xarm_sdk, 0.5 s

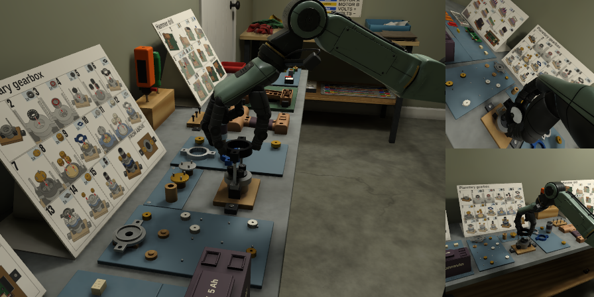R 571 -62 109, -1 1 -100, 100 -9 -1, 49, tips 20 21 149, 31 88 150, 9 89 150, -13 52 67. Camera 753 659 437, -19 -89 -42, -98 21 0
arm.set_servo_cartesian([571.0, -61.6, 108.9, -179.4, -0.3, 84.7])
arm.set_gripper_position(358)
arm.move_thumb(20.4, 21.0, 148.6)
arm.move_index(30.9, 88.3, 150.3)
arm.move_middle(8.5, 88.9, 149.9)
arm.move_ring(-13.3, 52.2, 67.4)

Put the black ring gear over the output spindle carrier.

arm.set_servo_cartesian([571.2, -61.4, 73.0, -179.5, -0.3, 84.6])
arm.set_gripper_position(247)
arm.move_thumb(21.6, 37.1, 145.8)
arm.move_index(29.9, 81.3, 149.0)
arm.move_middle(8.3, 80.3, 147.6)
